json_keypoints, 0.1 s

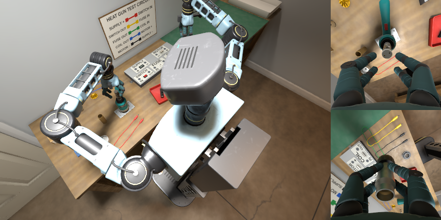R 477 -476 302, 0 0 -100, -84 54 0, 7, tips 19 -12 129, 19 11 129, -19 11 129, -19 -12 130. L 504 59 216, 2 3 -100, -50 -86 -3, 39, tips 18 28 131, 19 -27 131, -19 -27 131, -19 27 131. Base. Camera -34 214 887, 35 -35 -87, -72 -70 -1
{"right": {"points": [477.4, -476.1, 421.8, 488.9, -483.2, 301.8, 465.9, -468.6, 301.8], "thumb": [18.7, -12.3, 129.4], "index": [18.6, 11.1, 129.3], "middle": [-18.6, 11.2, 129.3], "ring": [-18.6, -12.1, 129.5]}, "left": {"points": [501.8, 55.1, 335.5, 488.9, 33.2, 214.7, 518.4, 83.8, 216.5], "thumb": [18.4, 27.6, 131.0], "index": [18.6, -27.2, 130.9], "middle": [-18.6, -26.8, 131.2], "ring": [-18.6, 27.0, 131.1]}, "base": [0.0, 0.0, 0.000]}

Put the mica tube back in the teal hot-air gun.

{"right": {"points": [477.2, -476.0, 422.1, 485.6, -481.3, 302.1, 468.7, -470.6, 302.1], "thumb": [17.0, -3.0, 125.5], "index": [19.6, -5.9, 120.4], "middle": [-17.6, -4.8, 121.3], "ring": [-17.6, 5.9, 120.5]}, "left": {"points": [507.6, 101.6, 351.1, 493.7, 77.9, 230.5, 523.6, 129.8, 231.8], "thumb": [18.4, 27.9, 130.7], "index": [18.6, -27.7, 130.6], "middle": [-18.6, -27.5, 131.2], "ring": [-18.6, 28.0, 131.1]}, "base": [0.1, 0.2, 0.000]}
